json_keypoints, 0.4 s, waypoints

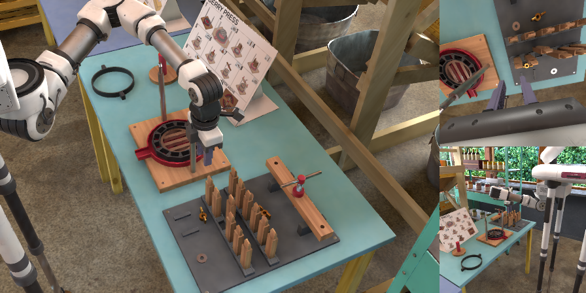R 626 -128 191, -1 0 -100, 1 -100 0, 31. Base. Camera 276 -909 1135, 31 61 -73, 91 -42 3
{"arm": {"points": [626.7, -128.2, 310.6, 625.6, -103.0, 190.6, 626.1, -153.6, 190.6]}, "base": [0.0, 0.0, 0.000]}

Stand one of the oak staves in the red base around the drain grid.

{"arm": {"points": [635.2, -147.6, 268.6, 634.5, -122.4, 148.6, 634.4, -173.0, 148.6]}, "base": [-0.7, 0.1, 0.000]}
